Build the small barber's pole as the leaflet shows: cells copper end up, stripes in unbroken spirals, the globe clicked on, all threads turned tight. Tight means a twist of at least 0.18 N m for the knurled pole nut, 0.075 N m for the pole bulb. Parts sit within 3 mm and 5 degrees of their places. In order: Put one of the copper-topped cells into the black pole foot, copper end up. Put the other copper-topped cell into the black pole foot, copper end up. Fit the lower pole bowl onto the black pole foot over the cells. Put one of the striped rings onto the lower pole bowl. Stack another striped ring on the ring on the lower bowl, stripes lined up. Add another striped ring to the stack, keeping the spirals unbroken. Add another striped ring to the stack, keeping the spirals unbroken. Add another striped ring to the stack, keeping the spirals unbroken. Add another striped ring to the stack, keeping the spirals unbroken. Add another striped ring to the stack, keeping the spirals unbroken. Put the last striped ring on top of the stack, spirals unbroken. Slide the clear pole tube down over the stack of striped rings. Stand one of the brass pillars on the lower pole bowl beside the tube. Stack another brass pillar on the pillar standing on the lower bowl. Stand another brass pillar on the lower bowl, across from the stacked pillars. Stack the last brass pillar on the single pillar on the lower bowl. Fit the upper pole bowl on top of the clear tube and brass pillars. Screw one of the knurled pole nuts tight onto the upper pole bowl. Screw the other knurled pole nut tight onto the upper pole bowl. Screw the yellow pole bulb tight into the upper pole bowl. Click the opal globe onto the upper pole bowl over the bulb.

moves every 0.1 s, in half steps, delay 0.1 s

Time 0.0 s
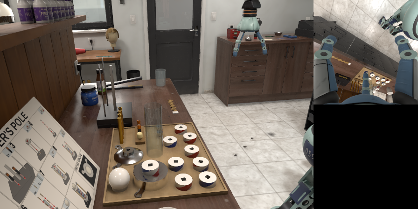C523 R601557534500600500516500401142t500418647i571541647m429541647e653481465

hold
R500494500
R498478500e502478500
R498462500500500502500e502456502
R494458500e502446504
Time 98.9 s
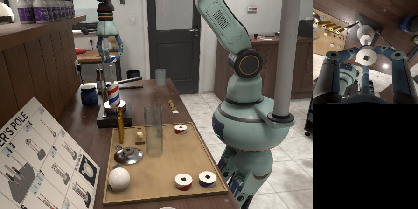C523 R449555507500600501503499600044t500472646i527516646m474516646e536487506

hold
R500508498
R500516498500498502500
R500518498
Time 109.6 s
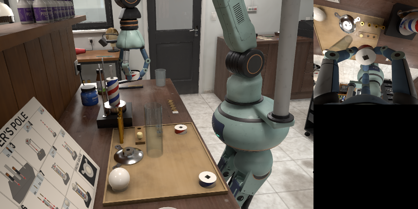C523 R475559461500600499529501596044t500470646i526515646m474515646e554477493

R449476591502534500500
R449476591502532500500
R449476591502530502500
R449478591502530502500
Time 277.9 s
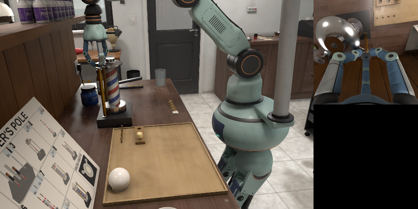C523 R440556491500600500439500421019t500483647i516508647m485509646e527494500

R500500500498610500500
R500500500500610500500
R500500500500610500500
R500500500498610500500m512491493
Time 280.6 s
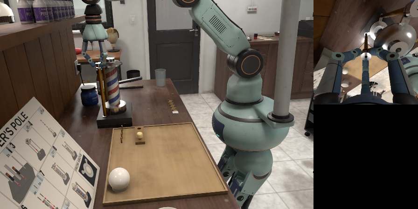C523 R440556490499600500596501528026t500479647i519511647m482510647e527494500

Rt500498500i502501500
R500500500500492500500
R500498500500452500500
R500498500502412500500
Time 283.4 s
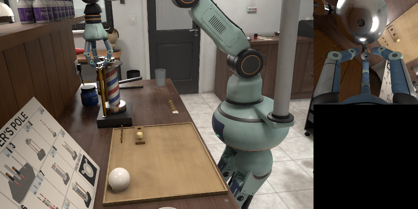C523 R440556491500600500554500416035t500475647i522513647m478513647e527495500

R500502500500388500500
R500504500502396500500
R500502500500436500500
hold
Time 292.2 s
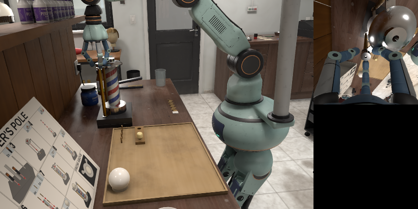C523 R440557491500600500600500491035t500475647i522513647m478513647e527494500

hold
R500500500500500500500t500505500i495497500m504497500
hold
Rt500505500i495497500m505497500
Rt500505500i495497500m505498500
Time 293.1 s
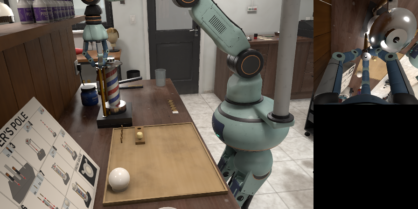C523 R440557490500600500600500492022t500480647i517509648m484509648e527494499

Rt500510496i488494494m510495494
Ri489494495
R500498500500526500500t500508497
R500498500500570500500
R500500500498600500500
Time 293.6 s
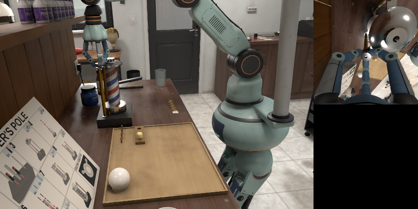C523 R440557490500600500599500484020t500482646i516509647m485509646e527494499

R500500500498610500500
R500498500500610500500t500509496i487493493m510492494
R500498500500610500500t500510495i485492492m512492493
R500500500498612500500t500511495m512491493
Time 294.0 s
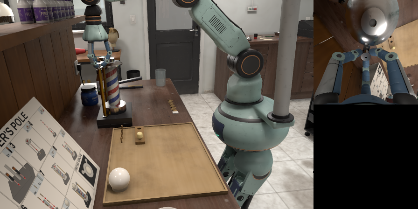C523 R440557491500600500558500419020t500482646i516509647m485509646e527494499

R500498500498612500500
R500498500498610500500
R500498498498610500500
R500498500498610500500
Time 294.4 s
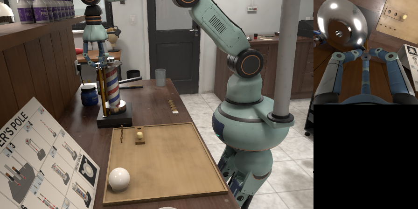C523 R440557491500600500477500403019t500482646i516509647m485508646e527494500

R500498500498610500500
R500498500498610500500
R500498500498610500500
R500498500498610500500
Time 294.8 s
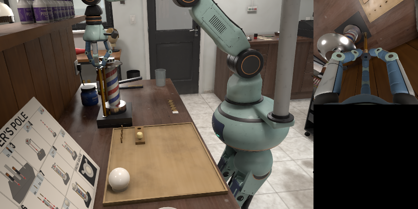C523 R440557491499600500412499453019t500482646i516509646m485508646e527494500

R500498498498610500500
R498498500498610500500
R498498500498610500500
R500500500500610500500m513493493
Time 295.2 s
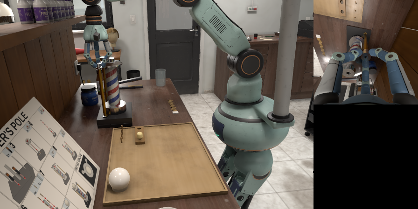C523 R440557491499600500406499534019t500482646i515509646m485508646e527494500

R500500500500612500500
R500498500498610500500
R500498500498610500500
R500498500498612500500
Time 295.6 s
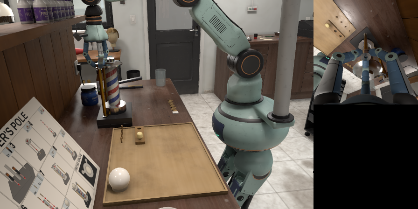C523 R440557491499600500462500593019t500482646i515509646m485508646e527494500

R500498500500610500500
R500498500500612500500
R500500500498612500500
R500498500498610500500
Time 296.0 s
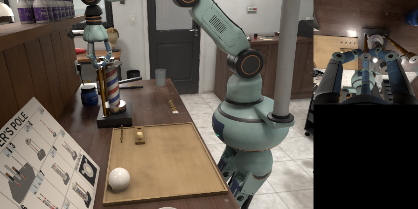C523 R440557491500600500545500589019t500482646i515509646m485509646e527494500

R500498500500610500500
R500498500500586500500
R500498500500542500500
hold
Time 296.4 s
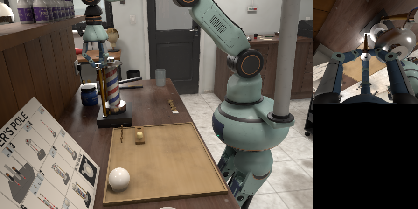C523 R440557491499600500594500533019t500482646i515509646m485509646e527494500

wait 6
Rt500506498i493496497m507496497
Rt500499500i499500500m501500500
R500498502t500498500i502501500m498501500
R500498502t500496500i503502500m497502500
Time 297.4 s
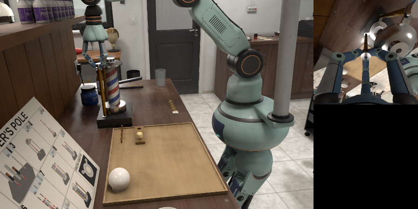C523 R440557490499600501596500529021t500481647i516509647m484509647e527494499

Rt500494499i506503499m495503499
Rt500495500m495503500
Ri503502500
Rm498501500
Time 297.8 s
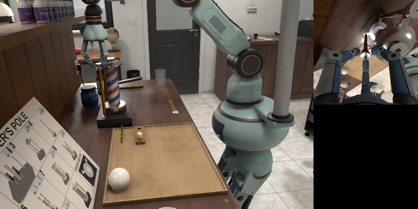C523 R440557491499600501596500529032t500475646i521512646m480512646e527494500

R500500500500474500500
R500498500500430500500
R500496500500398500500
R500496500502386500500
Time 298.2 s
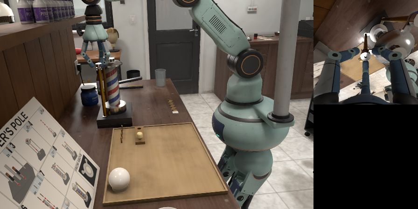C523 R440557491499600500586500551035t500474647i522513647m478513646e527494500

R500498500502388500500
R500500500500388500500
R500500500500388500500
R500500500502386500500
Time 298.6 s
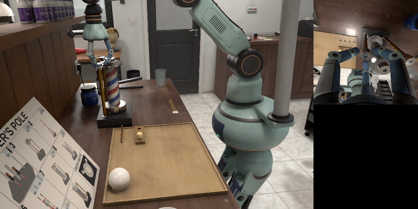C523 R440556491499600500517500598035t500474647i522513647m478513646e527494500

R500500500502386500500
R500500500500388500500
R500500500500386500500
R500500500502388500500
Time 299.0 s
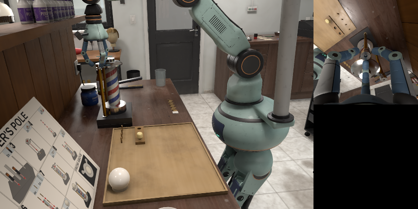C523 R440556491499600500436500577035t500474647i522513647m478513646e527494500

R500500500502388500500
R500500500500388500500
R500500500500388500500
R500500500502388500500
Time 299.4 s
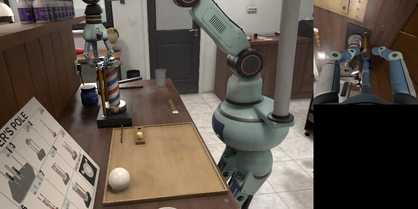C523 R440556491499600500400499502035t500474647i522513647m478513646e527494500

R500500500502388500500
R500500500502386500500
R500500500502386500500
R500500500500388500500
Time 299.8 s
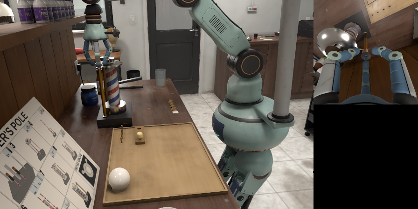C523 R440556491500600500434500425035t500474647i522513647m478513646e527494500

R500500500500386500500
R500500500502388502500
R500500500502388502500
R500500500502388500500
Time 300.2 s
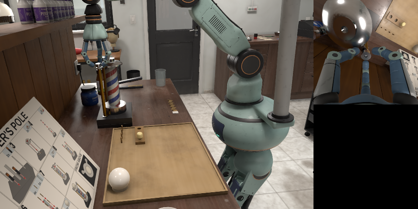C523 R440556491499600500514500401035t500474647i522513647m478513646e527494500

R500500500502386500500
R500502500502388500500
R500502500500412500500
R500502500500458500500
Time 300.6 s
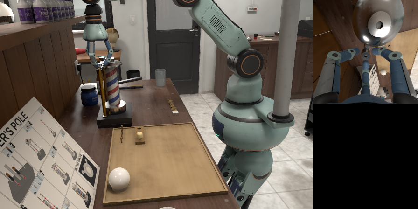C523 R440556491500600500584501446035t500474647i522513647m478513646e527494500

hold
hold
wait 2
R500502500
hold
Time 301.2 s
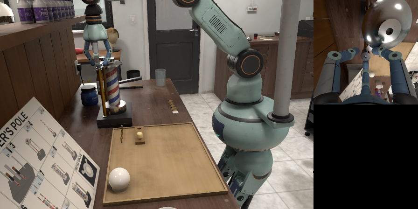C523 R440557491500600500593500462035t500474647i522513647m478513646e527494500

hold
hold
Rt500505500i496497500m504498500
hold
Rt500505500i495497500m504498500
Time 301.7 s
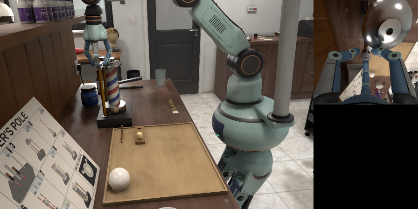C523 R440557491500600500593500462031t500477647i520512647m479512646e527494500

Rt500505500i495498500m504498500
Rt500505500i495498500m504498500
Rt500501500i495497500m504498500
Rt500503499i496498498m503498499
Rt500507496i491495494m509495495
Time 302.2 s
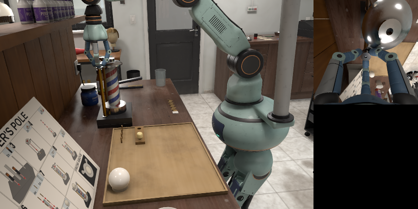C523 R440557491500600500593500462022t500481647i516509648m483510647e527494500

Rt500512494i486492491m514492492
Rt500513494i485491492m515492492
R500500500500524500500t500512495
R500500500500568500500
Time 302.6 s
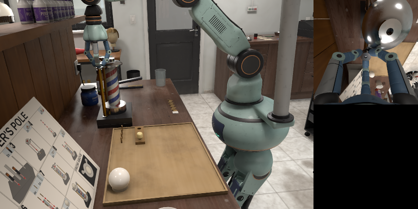C523 R440557491500600500592500460019t500482646i515508646m484509646e527494500

R502498500498598500500t500511495i485492492m513492493
R502500498498608500500
R502500498500608500500
R502500498500608498500
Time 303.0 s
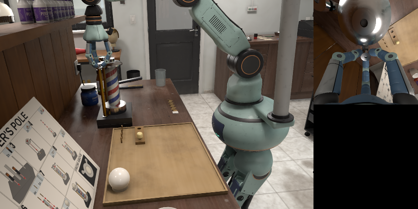C523 R440557491499600500542500409019t500482646i515508646m484509646e527494500

R500500498498610500500
R500500498498608500500
R500500498498608500500
R500500498498608498500
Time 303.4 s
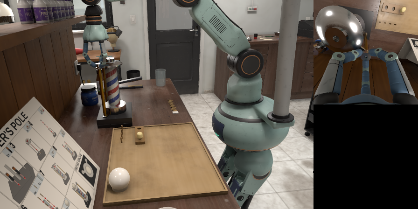C523 R440557491500600500462500407019t500482646i515508646m484509646e527494500

R500500498498610498500
R500500498500610500500
R500500498500608500500
R498500498498608500500
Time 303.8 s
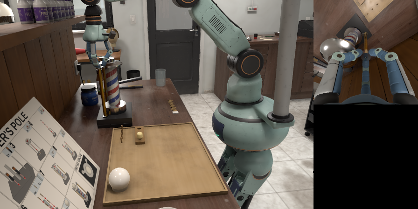C523 R440557490500600500406500465019t500482646i515508646m484509646e527494499

R498500498498610500500
R498500498500608500500
R498500498500608500500
R498500498498608500500i485494492m512490493
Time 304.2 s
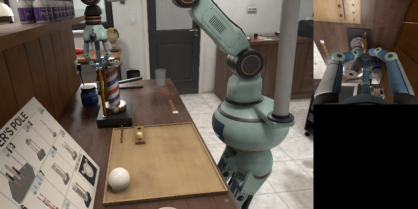C523 R440557490500600500411500545019t500483646i515506646m485511646e527495499

R498498500498610500500t500509496i487498494m509489494
R500498500500608500500t500507497i489501496m507489495
R500500500500584500500i488501496
R500500500500542500500i488502496m506488495
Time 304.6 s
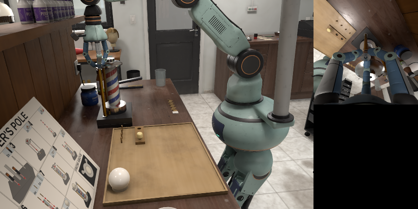C523 R440557490500600500470500595019t500483646i515505646m485512646e526495499

Rt500508497i486501495m508486494
Rt500509496i484501494m509484493
Rt500510495i483500492m510483492
R500498500500514500500i483501493
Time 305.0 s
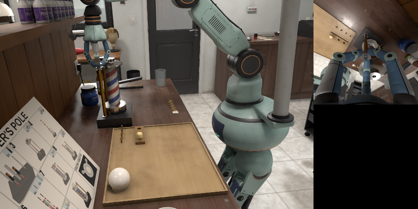C523 R439557490500600500480500598018t500483646i515505646m485512646e526495499

R502498500498540500500m510483492
R502500500498556500500i483502493
R502500500500562500500
R502498500500548500500i482503493m509482492
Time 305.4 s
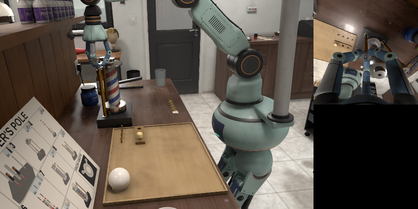C523 R439557490500600499510501599018t500483646i515505646m485512646e526495500

R502498500500524500500
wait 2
Rt500508497i488499495m509489494
Rt500503499i495501499m502495499
Rt500499500i501501500m499500500
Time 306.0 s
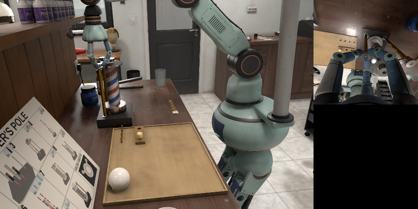C523 R439557491500600500526500597019t500483646i515505646m485512646e527495500

Rt500497500i502502500m497501500
Rt500495500i503503500m495502500
R500500500t500494500i505506500m494501500
Ri505507500m496500500
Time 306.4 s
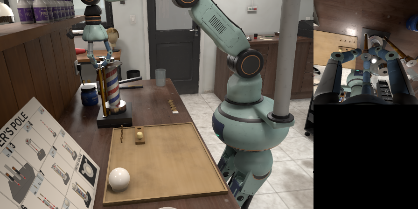C523 R440557490500600500526500596027t500479646i519507646m481514646e527495500

Ri503504500m498499500
Ri501502500
Rm500499500
R500496500
R504472498500492500500i499500500
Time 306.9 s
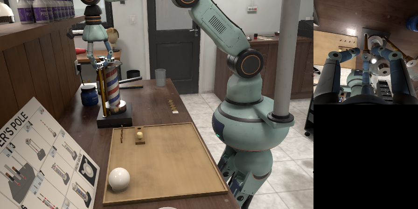C523 R440557490500600500526500596034t500476646i522512646m478513646e527495500

R510454491500480500500
R531474470500460500500
R550506451500444500500
R557528443500436500500
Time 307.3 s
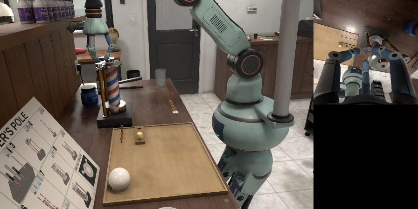C523 R442551488500600499511501599033t500476646i522512646m479513646e529492499

R553538447500436500500
R550540451500436500500
R548538453500436500500
R548536453500436500500
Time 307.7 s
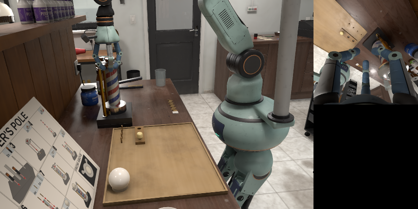C523 R454558476500600500463500593033t500476646i521512646m479513646e539485495

R548536455500436500500
R546538458500436500500
R542538458500436500500
R542542458500436500500
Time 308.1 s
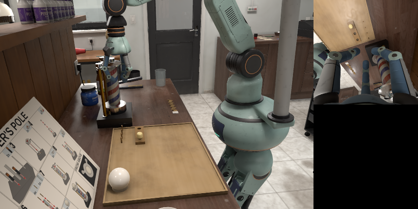C523 R465567466500600500423500564033t500476646i521512646m479513646e545482493

R540546462500436500500
R536554466500436500500
R532560468500438500500
R527568471500438500500
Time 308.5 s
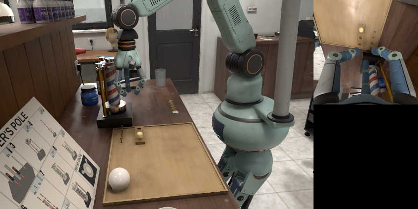C523 R474577458499600500402499519033t500476646i521512646m479513646e548481490

R523576475500436500500
R517584481500436500500
R511588489500442500500
R506576494500460500500
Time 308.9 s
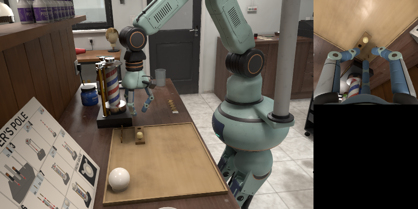C523 R479594452500600500404500471033t500476646i521512646m479513646e545484486

R502560498500478500500
R500534500
R500510500500498500500
hold
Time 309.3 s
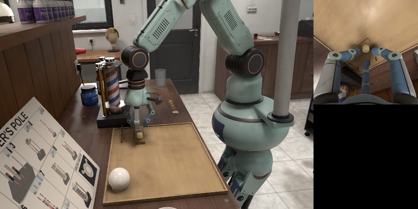C523 R480607451500600500412500452033t500476646i521512646m479513646e539488483

hold
R500516500
R500534500498500500500
R500540500
